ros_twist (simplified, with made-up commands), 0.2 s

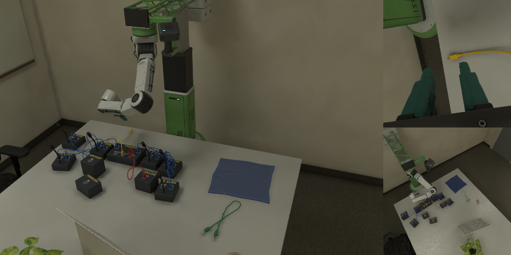R 390 -161 178, -54 6 -84, 84 5 -53, 34. Base. Camera 2133 1022 1314, -79 -33 -51, -37 93 -3

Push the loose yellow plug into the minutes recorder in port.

twist: {linear: {x: -0.049, y: -0.024, z: -0.050}, angular: {x: 0.58, y: 0.19, z: 1.24}}
gripper: {position: 0.034}
cmd_vel: {linear: {x: 0.000, y: 0.000}, angular: {z: 0.00}}
